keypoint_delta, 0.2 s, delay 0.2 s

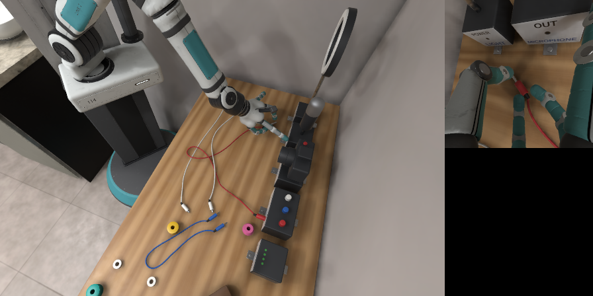R 171 667 536, 69 70 18, -68 72 -17, 36, tips 0 -26 147, 112 -36 130, 15 21 146, -15 21 146, -113 -37 129. Camera 719, -1 85 53, 100 1 0

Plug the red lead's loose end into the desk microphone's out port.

R500519508497503502497502501t500500500i502500498m500500500r500500500l500500500
